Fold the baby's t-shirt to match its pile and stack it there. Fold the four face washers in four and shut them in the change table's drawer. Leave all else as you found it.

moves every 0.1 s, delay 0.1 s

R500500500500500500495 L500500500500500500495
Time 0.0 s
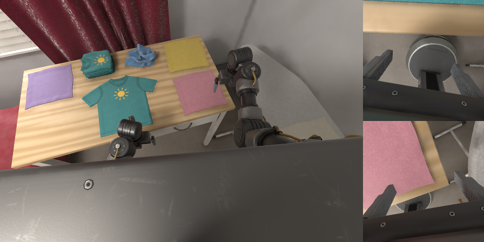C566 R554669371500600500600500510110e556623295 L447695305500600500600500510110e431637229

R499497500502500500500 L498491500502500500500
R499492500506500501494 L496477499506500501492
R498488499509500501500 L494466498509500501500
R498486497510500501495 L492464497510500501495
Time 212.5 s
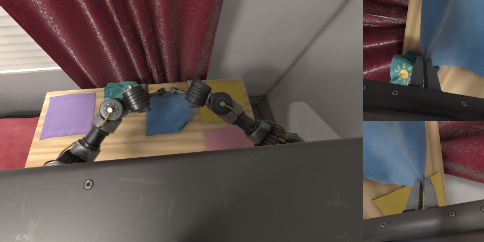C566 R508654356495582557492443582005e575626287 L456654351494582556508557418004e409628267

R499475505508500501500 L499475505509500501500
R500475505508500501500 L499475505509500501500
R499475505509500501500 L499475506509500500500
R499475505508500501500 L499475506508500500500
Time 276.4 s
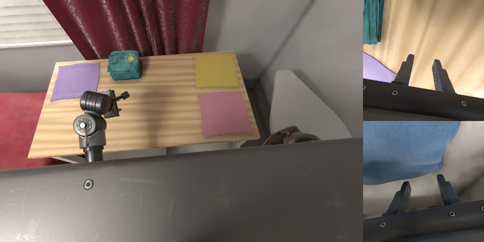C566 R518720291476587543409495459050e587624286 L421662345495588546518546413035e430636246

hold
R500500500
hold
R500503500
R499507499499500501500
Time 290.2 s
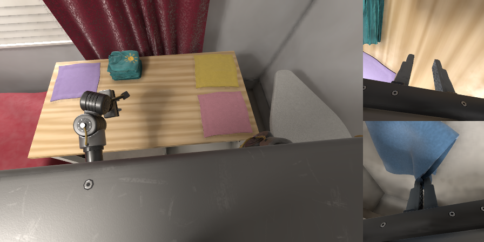C566 R520715286522585548414540468004e568629283 L421662345495588546518547413035e430636246

R518500507
R508510505
R498517502
R492520499
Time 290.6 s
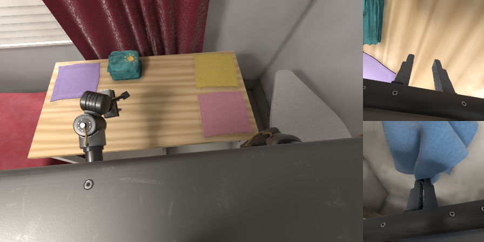C566 R525717288522585548414540468004e573627286 L421662344495588546518546413035e430636246

R492517499500500500510
R494511499499500504505e500504490
R496505499497500509512
R497501499496500511500
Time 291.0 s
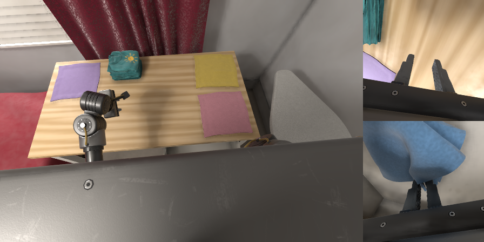C566 R522722288519586548413538467009e570630281 L421662345495588546518546413035e430636246

R498500499496500512514
R497500499496500512500
R496500499496500512507
R496500499495500512500
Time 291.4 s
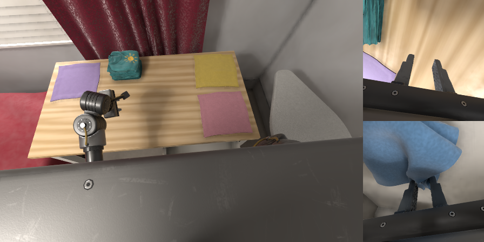C566 R521722288505590543408522466029e578629281 L421662345495588546518546413035e430636246

R496500499496500511515
R494501498497499507500
R493501497
R494501497
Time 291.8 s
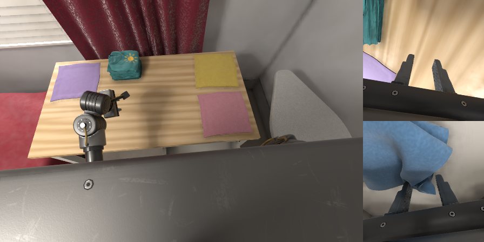C566 R519722287494592538407509465045e583628280 L421662345495588546518547413035e430636246

R497498498
R499488500
R501477500500501501507
R508470498499503507500
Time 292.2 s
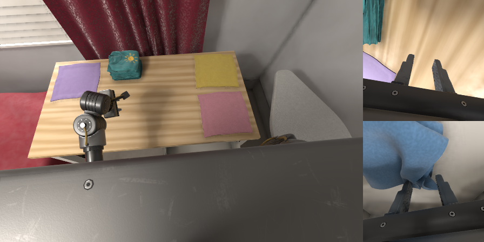C566 R518719287494592538407508465045e584627281 L421662345495588546518546413035e430636246

R515468496498505512515
R519468495498506515500
R518470495498506515500
R512480497499504510500
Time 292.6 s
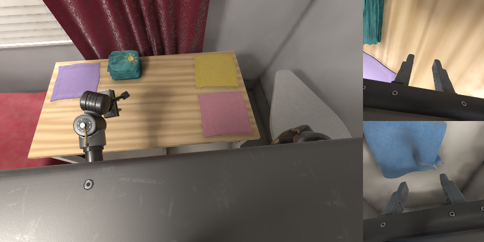C566 R523706285482591536405492471060e594621286 L421662345495588546518546413035e430636246

hold
hold
hold
hold
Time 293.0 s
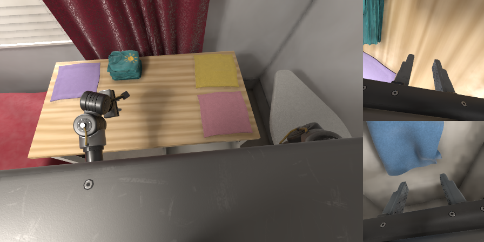C566 R525703284477590536405486473060e600618287 L421662345495588546518546413035e430636246

R487513500501501494492
R473526500502501488485
R467531500502502484500
R471529500502502483482
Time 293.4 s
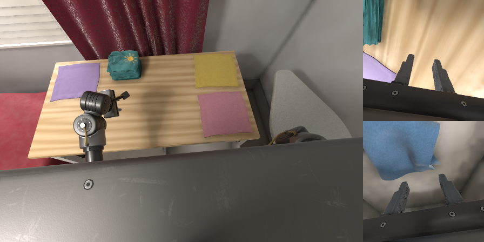C566 R518710284487592538404497474049e591623285 L421662345495588546518546413035e429636246

R479525499502502483500
R487522499502502484500
R495518499502501490500
R499516499
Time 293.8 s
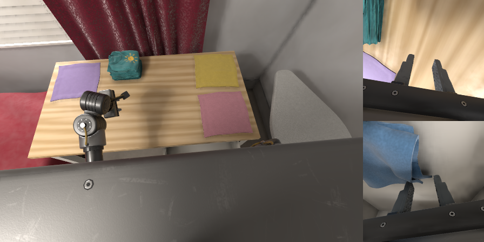C566 R511720284508591541405519477038e573631277 L421662345495588546518546413035e430636246

R500514500
R500511500
R500507500
R500503499499500500495
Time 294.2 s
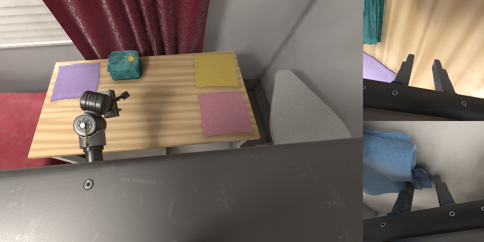C566 R511725284510590542405521477038e568632274 L421662345495588546518546413035e430636246

R501502500500500499500
R502502500500500497493
R503502501501500496500
R503502501501500496494
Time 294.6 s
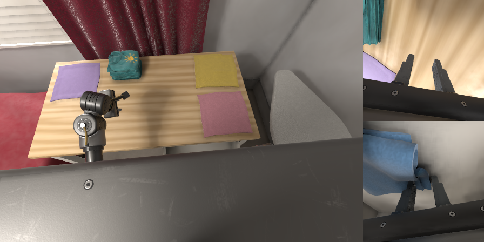C566 R511725284512590542405523477030e567633274 L421662345495588546518546413035e430636246

R505502502501500496500
R504502502501500495496
R505502502501500494500
R505502501502500493495
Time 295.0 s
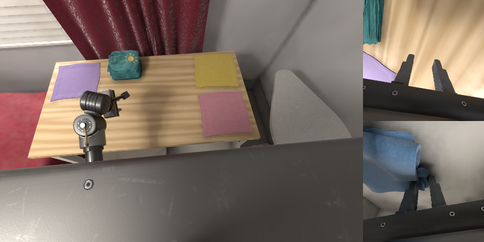C566 R512725285518589543407529478021e565633274 L421662345495588546518547413035e430636246

R506502501502500491500
R505502501502500490495
R506503501503500487500
R506502502503500486497
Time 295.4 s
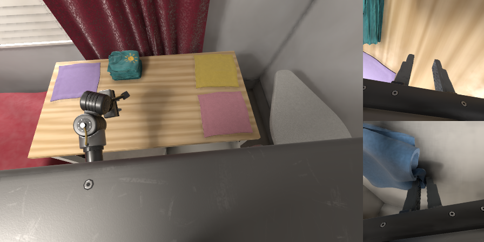C566 R513725285528585545411541479012e560633273 L421662345495588546518547413035e430636246

R507502502502500490500
R507502502501500495495
R508502502501500498495
R504500501500500500500
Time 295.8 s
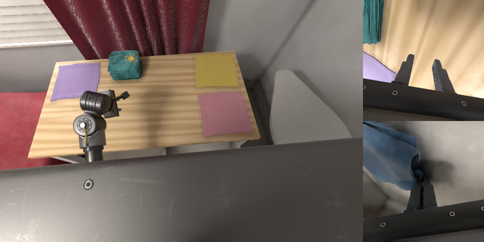C566 R514725285537580548416551480003e553633270 L421662345495588546518546413035e430636246

hold
hold
hold
hold
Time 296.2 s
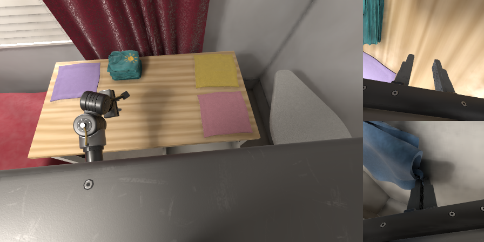C566 R515725285537580548416551480003e554633271 L421662345495588546518547413035e430636246

hold
hold
hold
hold
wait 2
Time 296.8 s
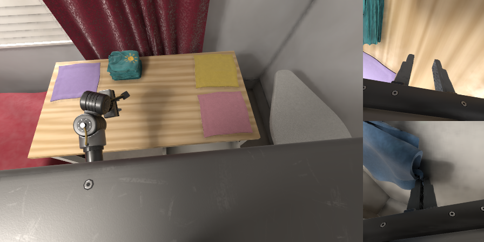C566 R515725285537580548416551480003e554633271 L421662345495588546518546413035e430636246

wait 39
R500500501
R501495501
R503489501
R506483499
R508481498
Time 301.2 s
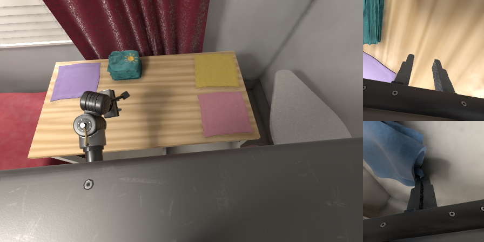C566 R516722285537580548416551480003e555633272 L421662345495588546518546413035e430636246

R506486498
hold
hold
R500500500
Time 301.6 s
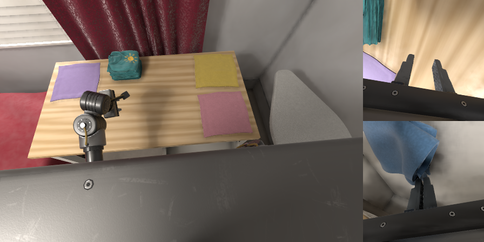C566 R517717285537580548416551480003e559632276 L421662345495588546518546413035e430636246

hold
R500498500499500503500
R501493499498501509500
R501489499497502514500
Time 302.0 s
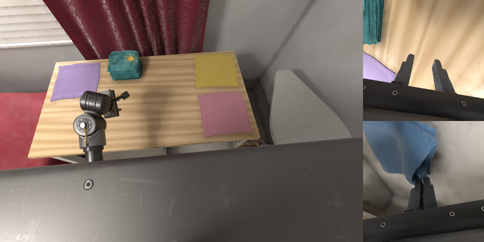C566 R517717285535581547415548479003e560632277 L421662345495588546518546413035e430636246

R501488498497502516500
R501488498497502516500
R501487498497502516500
R501487498497502516500e527492509
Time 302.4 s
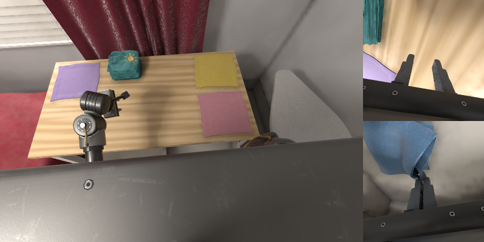C566 R518712284517589542406528481003e571629282 L421662345495588546518546413035e430636246

R501487498497502516500e527492507
R501488498497502516500e527491506
R500488499497502516500e527490506
R500488499497502516500
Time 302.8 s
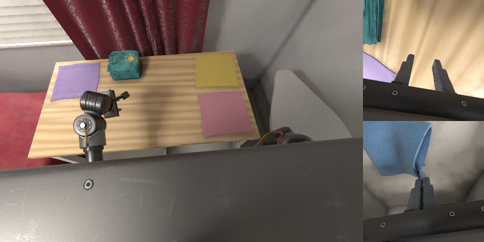C566 R518707283498592538402505483003e582626286 L421662345495588546518547413035e430636246

R500487499497502516500
R500487499497502516500
R500487499497502516500
R500488499497502516500
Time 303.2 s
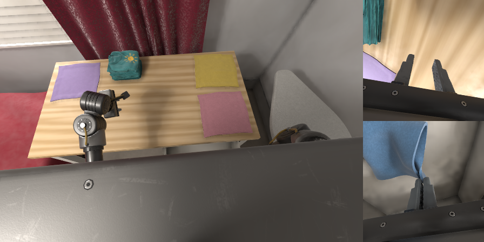C566 R518701283479592534402483486003e593622287 L421662345495588546518546413035e430636246

R500488499497502517500
R500487499497502517500
R501487500496502516500
R499482500497502514500
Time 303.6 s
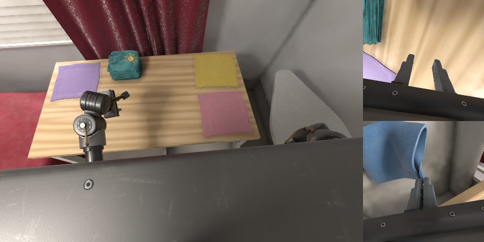C566 R518696282460586531409461490003e603617286 L421662345495588546518546413035e430636246

R497472500498503511500
R494464500498504508500
R491461501498505506500
R488461502498504506500
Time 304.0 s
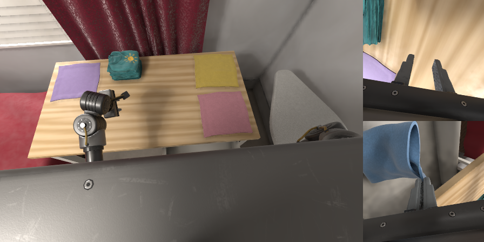C566 R516685282449581530415448496003e611613285 L421662345495588546518546413035e430636246

R486462502498504506500
R485462503498505506500e497503499
R483463503498505506500
R483464503498505506500
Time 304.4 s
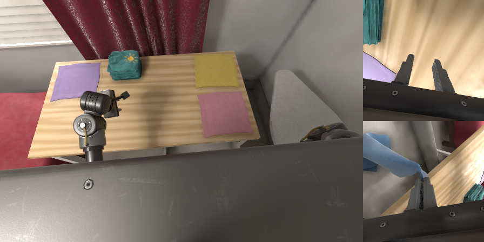C566 R511669283445578531419441503003e612613284 L421662345495588546518546413035e430636246

R484466504498505506500
R488474504499504505500
R494487502500502503500
hold
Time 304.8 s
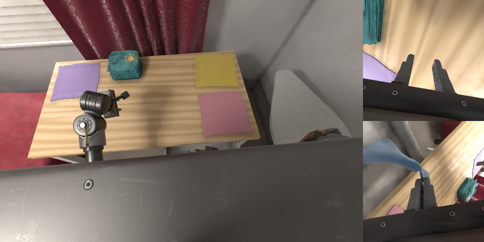C566 R505657285442574533424436509003e609616282 L421662345495588546518547413035e430636246

hold
hold
hold
R494489505500503502500
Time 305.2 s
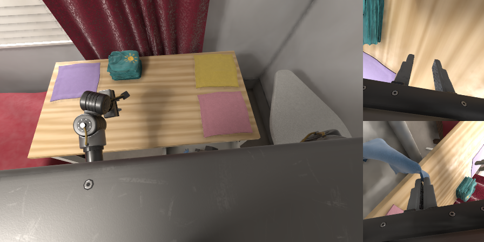C566 R505657285441574533424436509003e609616281 L421662345495588546518546413035e430636246

R488478510500505504500
R484472516499507506500
R483472521500507506500e477514495
R483473526500508505500e474514500
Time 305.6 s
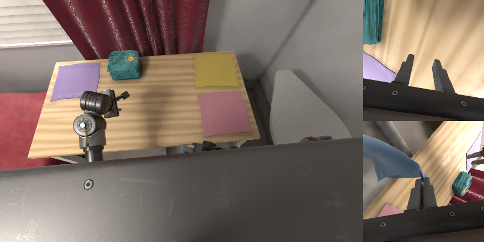C566 R501648289439571537429431514003e605620278 L421662345495588546518547413035e430636246

R483475529500508505500e474510506
R483476532500508505500e477504518
R485477533500507505500e481495531
R487478532500507505500e485486545
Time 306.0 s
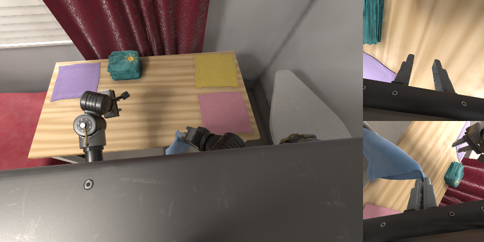C566 R494638301439567543435427522003e594624281 L421662345495588546518546413035e430636246

R489479533500508506500e487474555
R490480533500508505500e487471552
R492481532500508504500e486472546
R493484528500507504500e485463548
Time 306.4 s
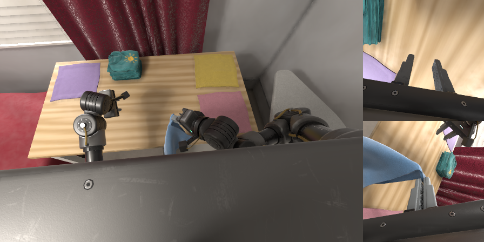C566 R489630314439562549444422528003e588615300 L421662344495588546518546413035e430636246

R493485526500507504500e483444561
R493487523500506503500e475423569
R495490521500505502500e468411565
R497492518500505502500e461404555
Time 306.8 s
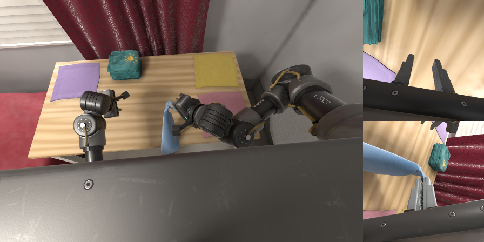C566 R486624325441559555451419532003e581595323 L421662345495588546518547413035e430636246

R497492515499504502500e456401542
R498492514500505502500e457404527
R500493515500505501500e464414514 Le500500500
R501494516499505501500e469425504
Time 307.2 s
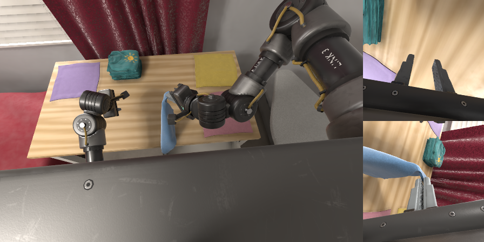C566 R485620332442556559455418534003e565555340 L421660345495588546518547413035e431635246

R501493517499505502500e467437499
R501496520499506502500e477457496
R501494525500506502500
R501492529500506503500e513491500
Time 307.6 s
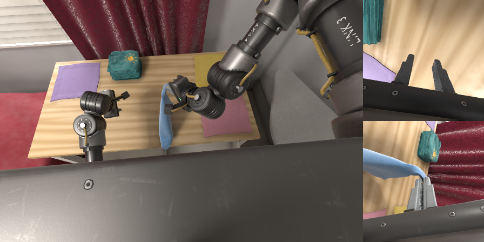C566 R484618340445554563460416537003e554533341 L421662345495588546518546413035e430636246

R501494529500505503500e522502501
R500494529500505503500e524511502
R499494527500505503500e524513501
R497495526501505503500e521515500
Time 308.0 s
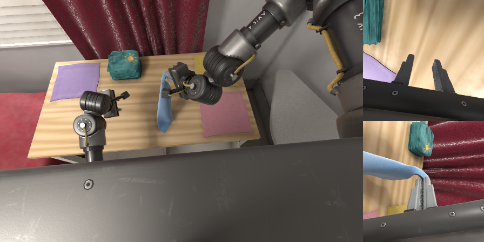C566 R483615352448552567466415540003e560532341 L421662344495588546518546413035e430636246

R496496524501505503500e517517500
R498497517e513513500
R500498508
hold
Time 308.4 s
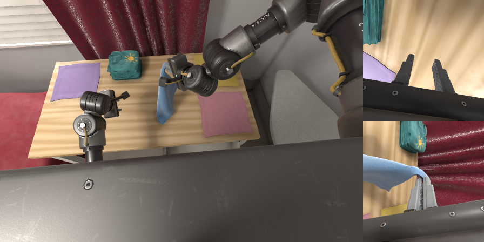C566 R483614360450550571471413541002e567538341 L421662345495588546518546413035e430636246

hold
hold
hold
hold
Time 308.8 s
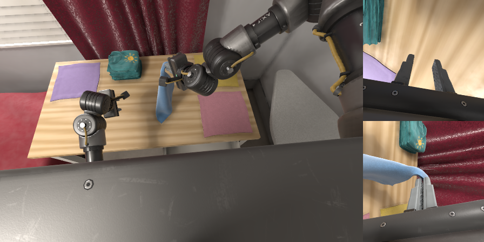C566 R483614360450550571471413541002e568538341 L421661345495588546518547413035e430636246

hold
hold
hold
hold
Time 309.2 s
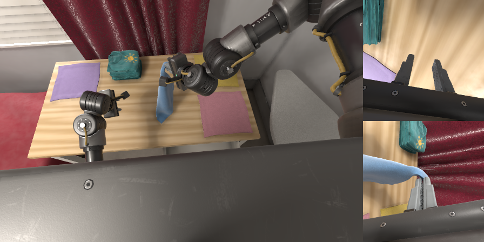C566 R483614360450550571471413541002e567538341 L421661345495588546518546413035e430636246

hold
hold
hold
hold
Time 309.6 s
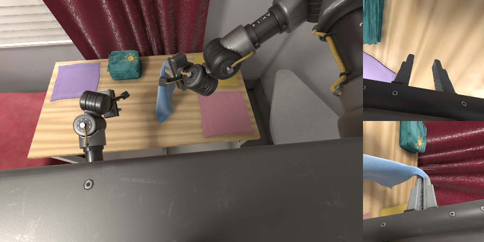C566 R483614360450550571471413541002e567538341 L421662345495588546518546413035e430636246

hold
hold
hold
hold
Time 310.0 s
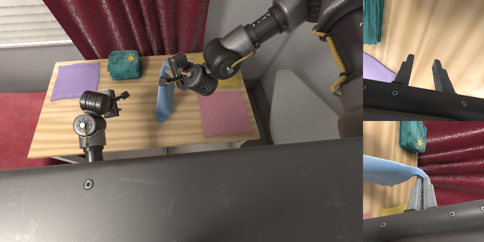C566 R483614360450550571471413541002e567538341 L421662345495588546518546413035e430636246

hold
hold
hold
hold
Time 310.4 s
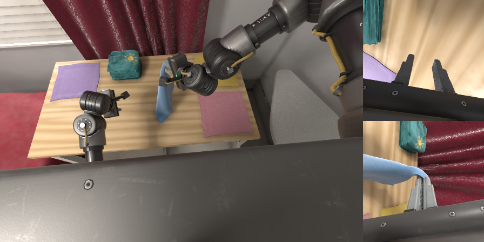C566 R483614360450550570471413541002e567538341 L421662345495588546518546413035e430636246

hold
hold
hold
hold
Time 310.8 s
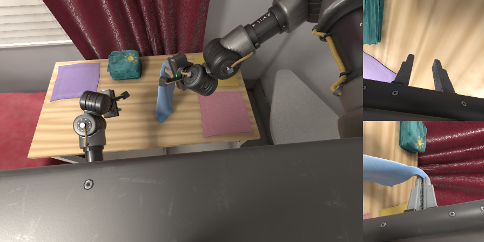C566 R483614360450550571471413541002e567538341 L421662345495588546518546413035e430636246

hold
hold
hold
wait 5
R491494511e503507500
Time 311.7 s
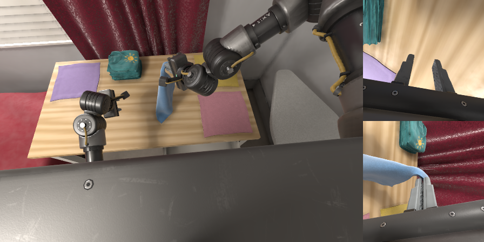C566 R483614360450550571471413541002e567538341 L421662345495588546518546413035e430636246

R483488523500499500500e503506500
R480485529e496498500
R481486528500498500500
R481488526500498500500
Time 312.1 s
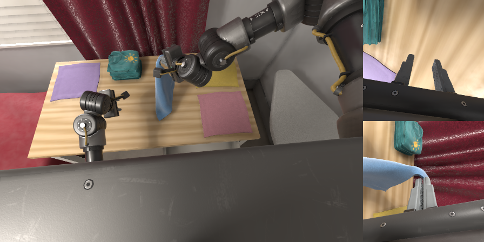C566 R477611368449550570471413540002e567539341 L421662345495588546518546413035e430636246

R483489525500498500500
R485491523
R487492523500499500500e490495500
R487493522500498500500e490495500
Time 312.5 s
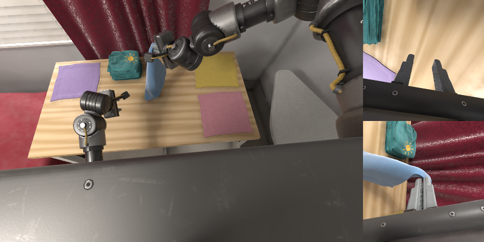C566 R470607378447550569469414540002e564537341 L421662345495588546518546413035e430636246

R487493522e490497500
R488495521e490500500
R489495519500499501500e491500500
R490496518e492499499
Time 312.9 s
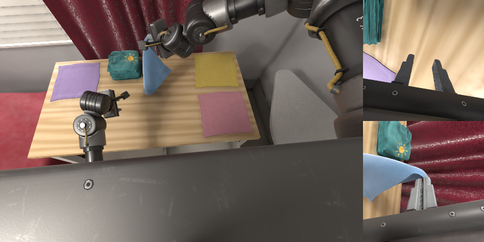C566 R465604387446550568469414539002e560536341 L421662345495588546518546413035e430636246

R493498517501499500500
R496499511501499500500
R498499504500499500500
hold
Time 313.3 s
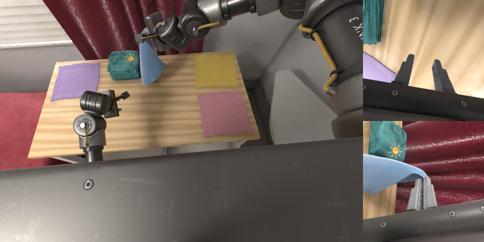C566 R462603394445550567468413538002e556536341 L421662345495588546518546413035e430636246

hold
hold
hold
hold
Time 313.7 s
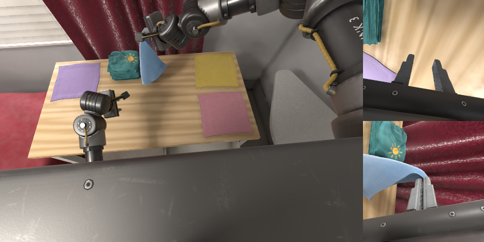C566 R462603394445550567468413539002e556536341 L421662345495588546518546413035e430636246

R505506495
R509512489
R512516485499500499500
R513515485
